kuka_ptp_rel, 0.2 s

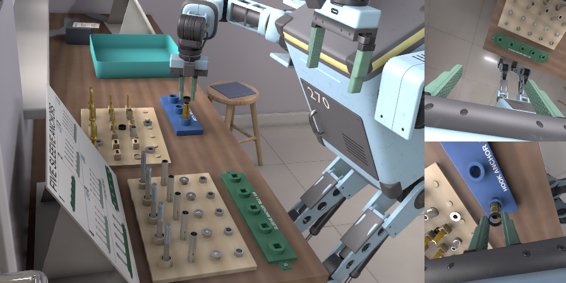R joints 127 78 -96 132 -89 89 -13, 374 -342 116, 0 0 -100, -92 39 0, 23. L joints 24 137 39 108 143 -95 41, 368 278 419, 0 0 -100, 0 -100 0, 110. Torso joints 352. Base. Camera 907 907 689, -40 -79 -47, -91 41 9

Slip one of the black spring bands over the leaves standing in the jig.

R: PTP_REL {A1 -0.28, A2 0.02, A3 -0.14, A4 0.04, A5 -0.32, A6 -0.27, A7 0.03}
R: GRIP(0.3)
